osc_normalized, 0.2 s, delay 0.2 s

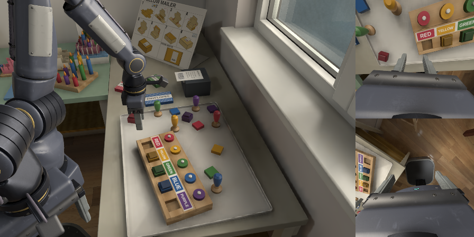R 373 56 251, 0 0 -100, 0 -100 0, 110. L 125 474 104, 1 0 -100, 66 -75 1, 44. Base. Camera 680 20 688, -50 59 -63, 77 64 -2

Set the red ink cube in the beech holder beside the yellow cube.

[0.000, 0.000, 0.000, 0.000, 0.000, 0.000, -1.00, -0.235, 0.125, -0.015, 0.003, 0.004, -0.127, 0.20, 0.000, 0.000, 0.000]
